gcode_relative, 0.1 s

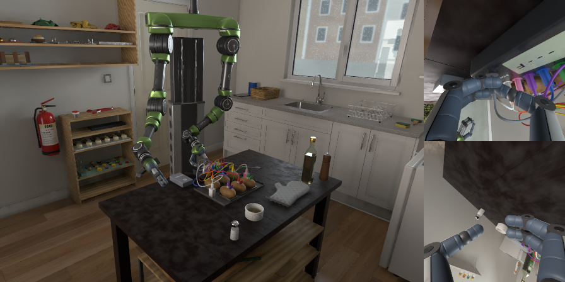R 642 -355 912, 61 43 -66, -79 28 -55, 34, tips 0 -26 130, 12 25 131, -12 25 131. L 291 -51 811, 64 -19 -74, 44 88 16, 0, tips 0 8 129, 12 2 126, -12 -12 130. Base. Camera 1840 -630 1549, -87 37 -32, 39 92 2

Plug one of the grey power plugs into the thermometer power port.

T2 G91 G1 X0.0 Y0.0 Z-2.6
T2 M100 (middle) 0.0 1.0 -0.1
